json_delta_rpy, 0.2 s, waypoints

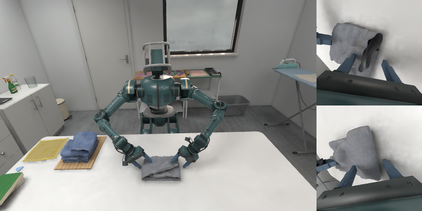R 528 -89 44, -1 58 -82, -1 -82 -58, 76. L 532 119 42, -2 -56 -83, 0 83 -56, 76. Base. Camera 1217 28 803, -89 -2 -46, -1 100 -4

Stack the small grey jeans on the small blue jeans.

{"right": {"position": {"x": -0.5, "y": 2.3, "z": -5.7}, "rotation": {"roll": -0.1, "pitch": 0.0, "yaw": 0.0}}, "left": {"position": {"x": -0.7, "y": -0.6, "z": -5.5}, "rotation": {"roll": 0.0, "pitch": -0.1, "yaw": 0.0}}, "base": {"forward": 0.0, "left": -0.2, "turn_left": 0.0}}
